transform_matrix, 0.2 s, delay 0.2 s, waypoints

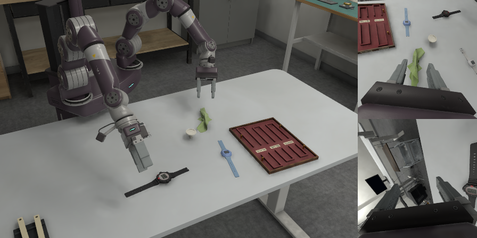R 587 -452 171, 67 -34 -66, -51 44 -74, 94. L 521 118 112, 31 -63 -71, -89 -45 0, 52. Base. Camera 1059 -1088 869, -40 72 -56, 87 49 1
right matrix: -0.543 -0.512 0.666 0.587 -0.832 0.438 -0.341 -0.452 -0.117 -0.739 -0.663 0.171; gripper: 0.094
left matrix: 0.323 -0.893 0.314 0.521 -0.633 -0.450 -0.630 0.118 0.703 0.005 -0.711 0.112; gripper: 0.052
base: 0.000 0.000 0.000

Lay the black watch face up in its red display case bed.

right matrix: 0.100 -0.564 0.820 0.627 -0.956 -0.284 -0.078 -0.414 0.277 -0.776 -0.567 0.167
left matrix: 0.324 -0.893 0.313 0.520 -0.631 -0.450 -0.632 0.119 0.705 0.008 -0.709 0.112
